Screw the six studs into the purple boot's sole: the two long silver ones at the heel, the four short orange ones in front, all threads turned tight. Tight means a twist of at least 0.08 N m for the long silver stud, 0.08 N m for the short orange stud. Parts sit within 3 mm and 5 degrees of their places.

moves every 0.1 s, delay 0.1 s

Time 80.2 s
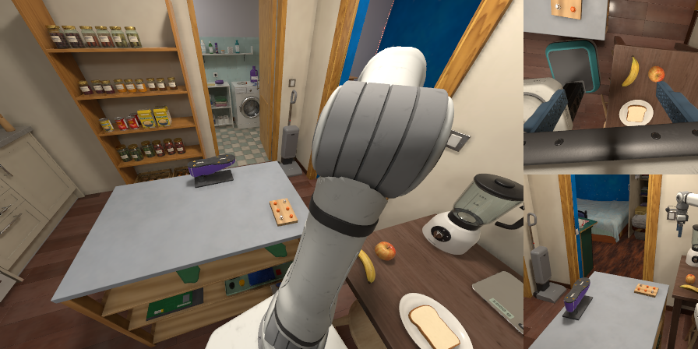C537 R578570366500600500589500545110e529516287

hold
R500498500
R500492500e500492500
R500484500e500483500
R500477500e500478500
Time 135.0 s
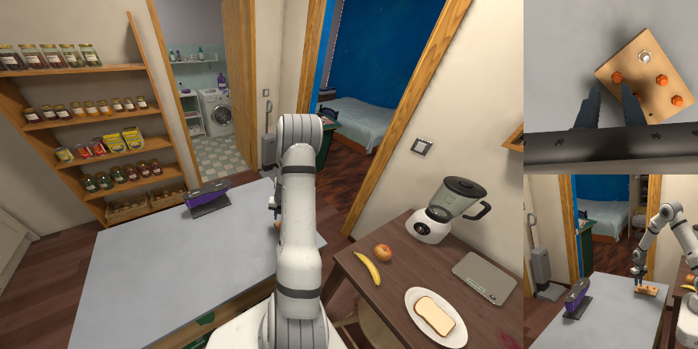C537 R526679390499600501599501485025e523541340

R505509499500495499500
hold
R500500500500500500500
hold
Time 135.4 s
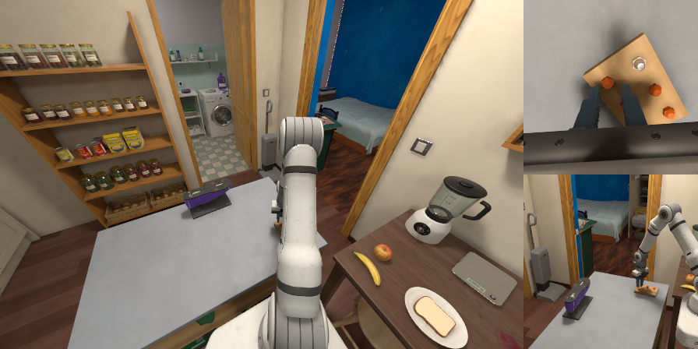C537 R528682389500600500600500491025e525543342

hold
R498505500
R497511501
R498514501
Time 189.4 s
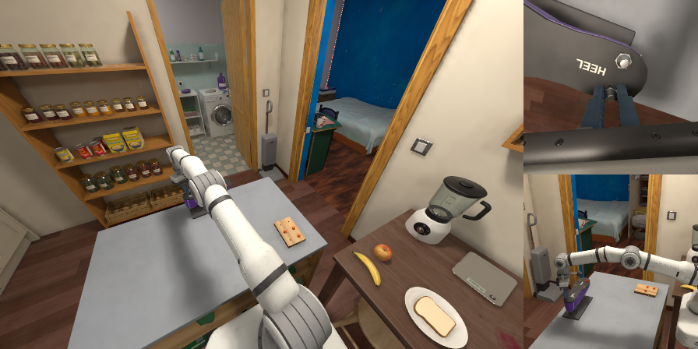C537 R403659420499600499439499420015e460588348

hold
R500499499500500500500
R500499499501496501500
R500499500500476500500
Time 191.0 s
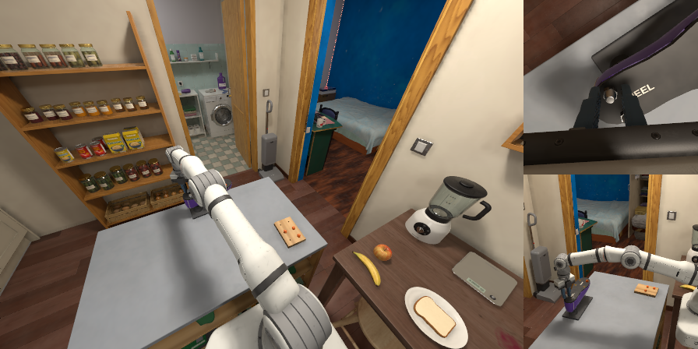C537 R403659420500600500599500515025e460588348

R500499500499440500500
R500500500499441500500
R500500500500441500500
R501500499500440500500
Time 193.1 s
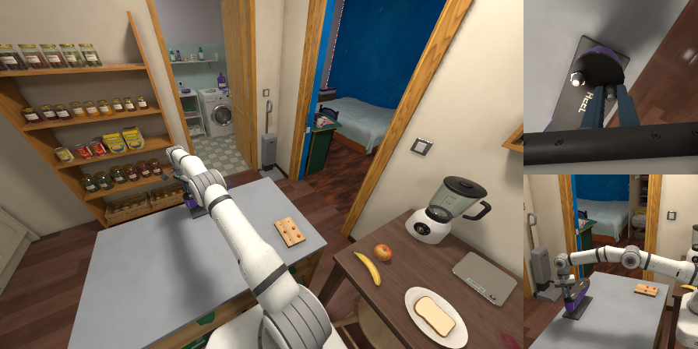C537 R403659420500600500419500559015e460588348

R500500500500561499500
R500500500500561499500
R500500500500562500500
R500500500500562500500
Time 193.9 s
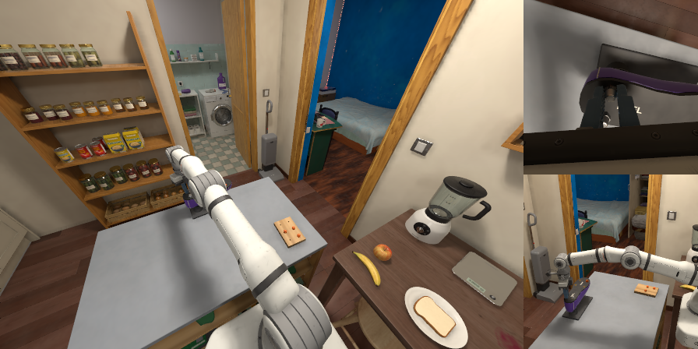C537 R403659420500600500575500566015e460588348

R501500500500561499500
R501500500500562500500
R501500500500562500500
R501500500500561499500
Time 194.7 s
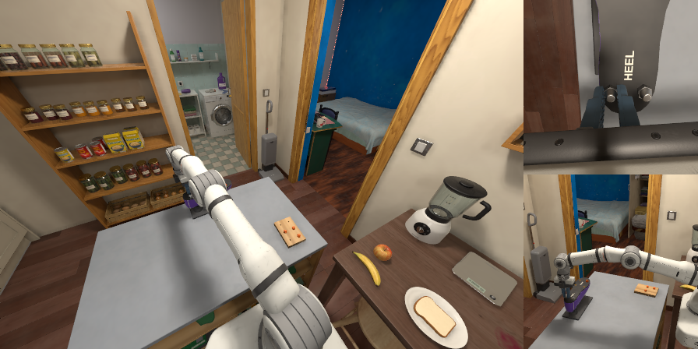C537 R403659420500600500548500412015e460588348

R501500500500561499500
R501500500500559499500
R501500500501548499500
R501500500501535500500
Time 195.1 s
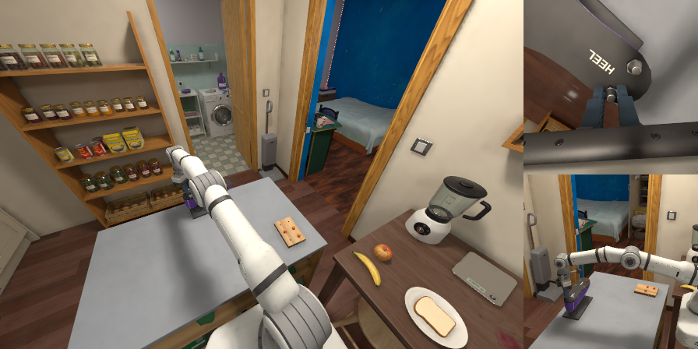C537 R403659420500600499463499407015e460589348

R501500500500523500500
R501500500500515500510
hold
R501500500500502499500
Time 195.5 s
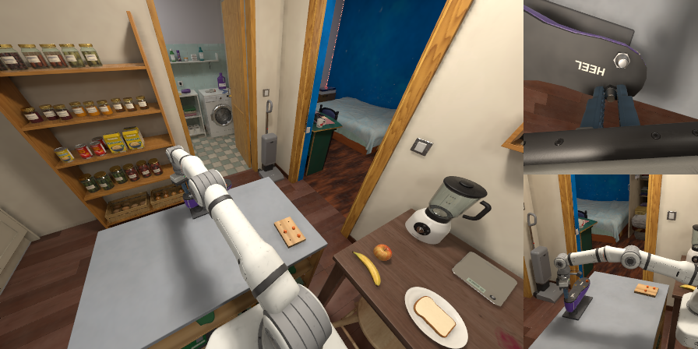C537 R403659420499600500437500423016e460588348

hold
R499500499500496500500
R500500499500476500500
R500500500500454500500
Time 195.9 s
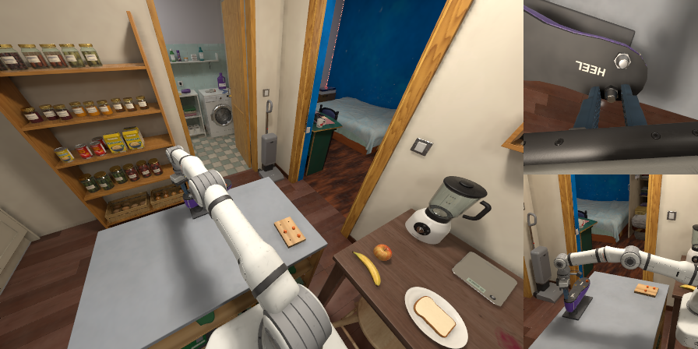C537 R403659420500600500441500419025e460588348

R500499500500442501500
R500500499499440501500
R501499500500440500500
R500500500500441500500
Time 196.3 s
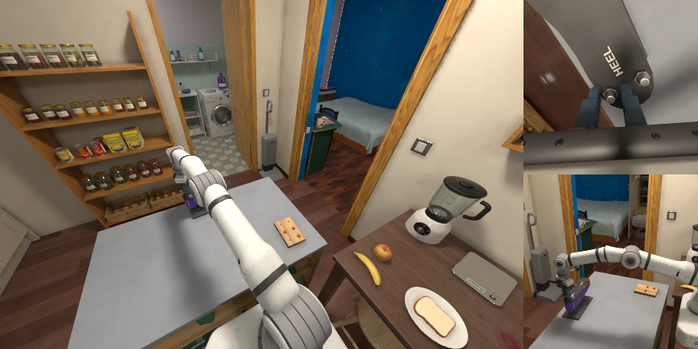C537 R403659420500600500519500402025e460588348

R500499500500441500500
R500499500500440500500
R500499500500440500500
R500500499499441500500
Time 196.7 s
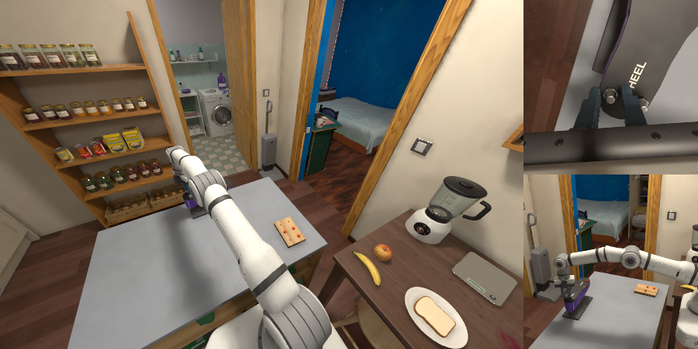C537 R403659420500600500588500452025e460588348

R500500500499441500500
R500500500500440500500
R500500500500440500500
R500500499500441500500
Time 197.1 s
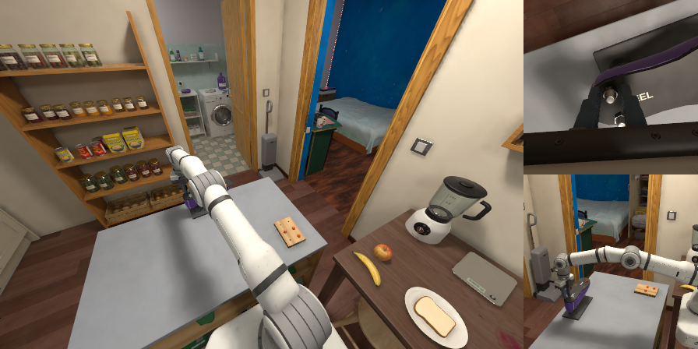C537 R403659420500600500593500536025e460588348

R500500500499441500500
R501499500499440500500
R501499500500440501500
R500500499500441501500
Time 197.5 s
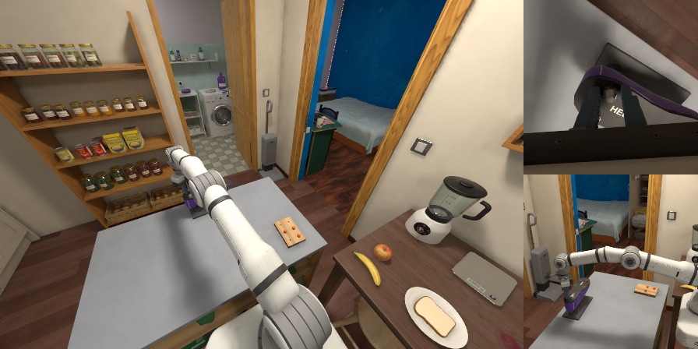C537 R403659420500600500532500595025e460589348

R500500499500441500500
R500500500500440500500
R500499500500440500500
R500499500500441500500
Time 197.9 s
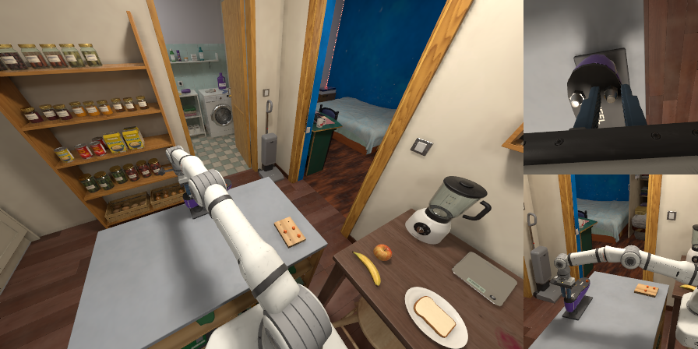C537 R403659420500600500448500585025e460588348

R500499500500441500500
R500500500500444501475
R500500500500464501500
R500499500500487500500
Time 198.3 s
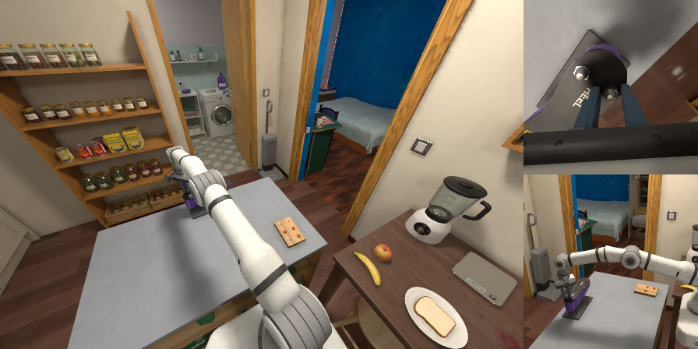C537 R403659420500600500402500521025e460588348

hold
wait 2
R501500500500500500500
hold
hold
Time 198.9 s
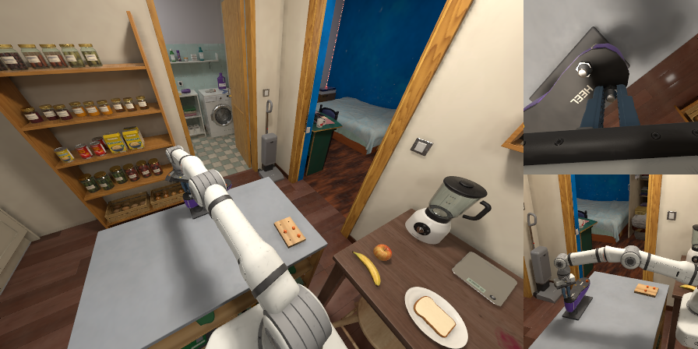C537 R403659420500600500401500516015e460588348

R501500500500525500500
R501500500500550500500
R501500500500560499500
R500500500500561499500
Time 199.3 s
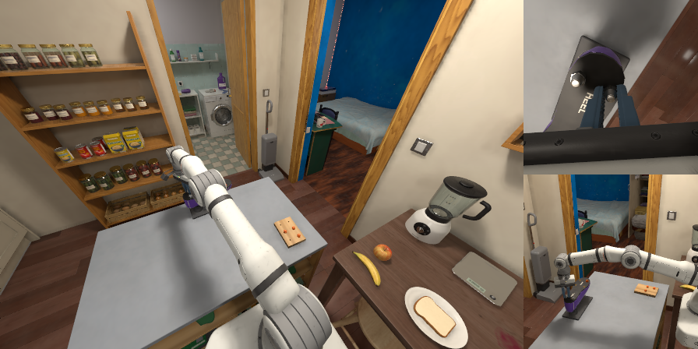C537 R403659420499600500419500559015e460588348

R500500500500562499500
R500500500500561500500
R500500500500561500500
R500500500500561499500
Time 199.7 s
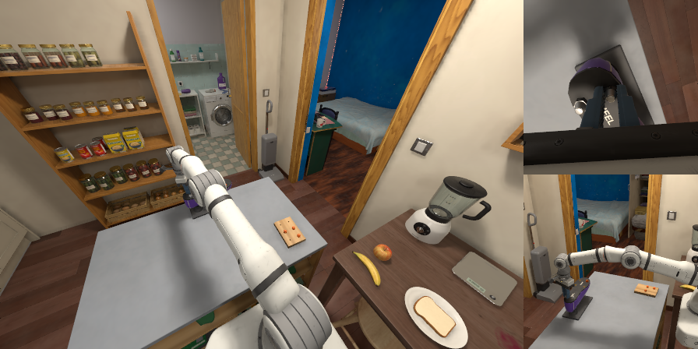C537 R403659420500600500495500600015e460588348

R500500500500561499500
R500500500500562500500
R500500500501562500500
R500500500501561499500
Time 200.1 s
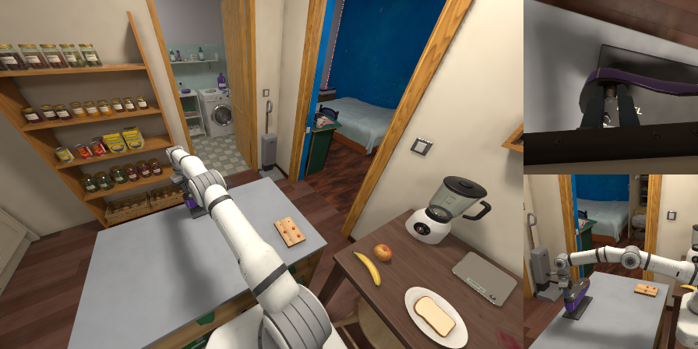C537 R403659420500600500575500566015e460588348

R501500500500561500500
R501500500500561500500
R501500500500562499500
R501500500500562499500
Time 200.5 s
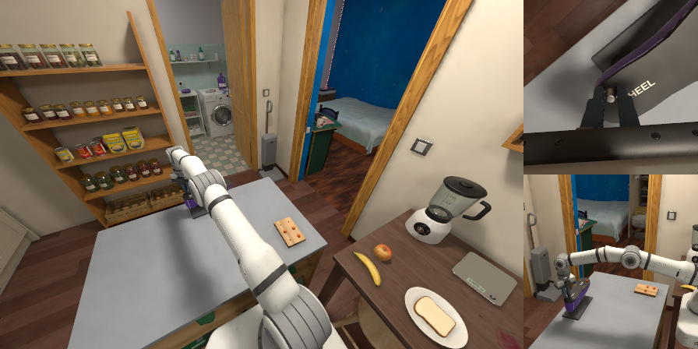C537 R403659420500600500598500482015e460588348

R501500500500561500500
R501500500500561499500
R501500500500561499500
R501500500500561499500
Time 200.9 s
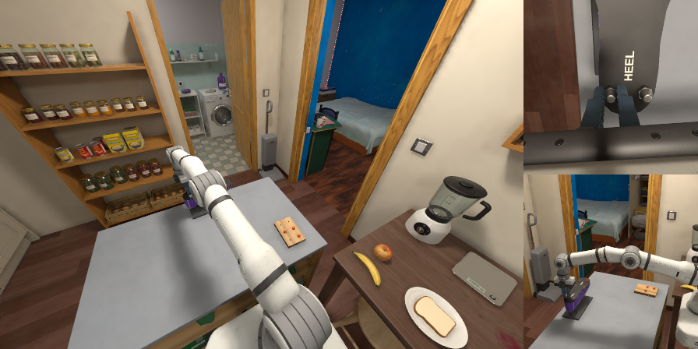C537 R403659420500600500547500412015e460588348

R501500500500562499500
R501500500501560499500
R501500500501548499500
R501500500500535500500
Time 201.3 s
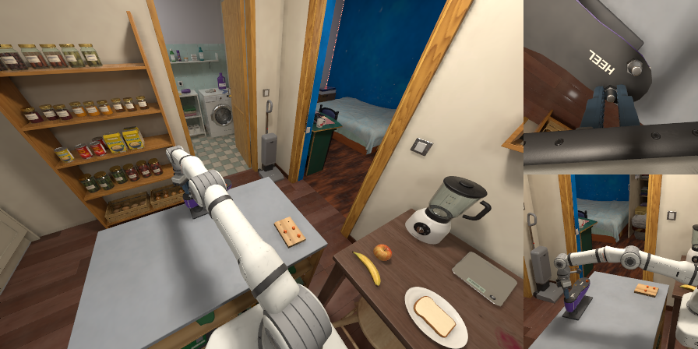C537 R403659420500600500463500407015e460588348

R501500500500523500500
R501500500500514499510
R501500500500507499500
hold
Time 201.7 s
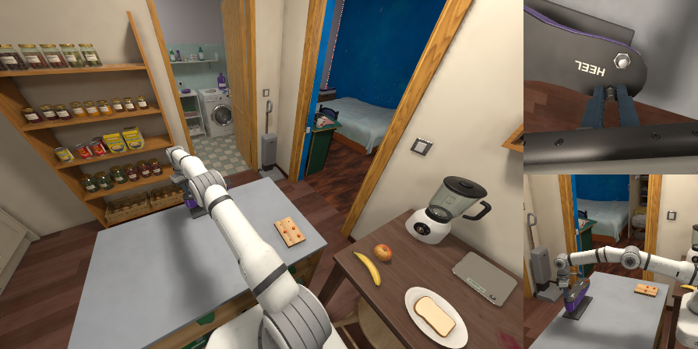C537 R403659420500600500437500422015e460588348

hold
R500500499500496500500
R500499499500476500500
R500499500500455501500
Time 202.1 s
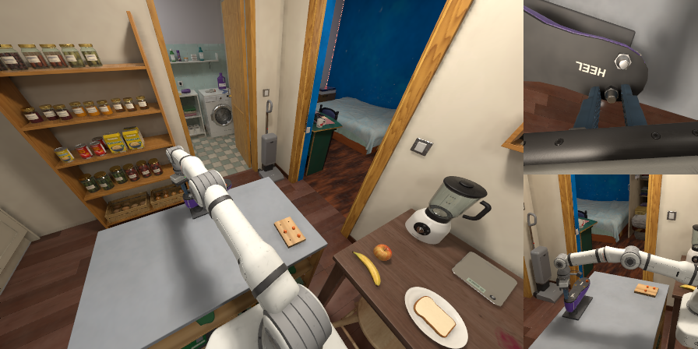C537 R403659420500600500441500419025e460588348

R500499500500445501500
R500500500500443500500
R500499500500443500500
R500500500500443500500
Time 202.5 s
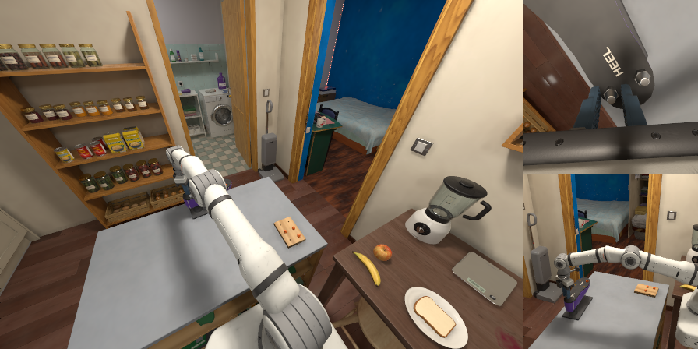C537 R403659420500600500516500401025e460588348

R500500500500443500500
R500499499500443500500
R500499499499443500500
R500499500499443500500
